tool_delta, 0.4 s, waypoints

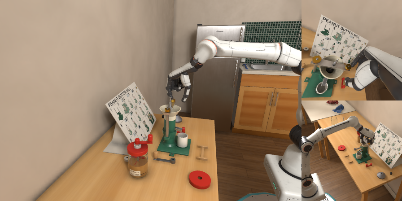R 137 322 926, 0 100 0, -80 0 60, 29, tips 21 32 176, 21 103 178, 9 62 105, -14 57 94, -30 55 84. Base. Camera 568, 0 34 94, 100 1 0

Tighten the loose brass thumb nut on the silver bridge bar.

R499486500500500500497t500500500i501493499m500500500r500501499l500500500 B500500500
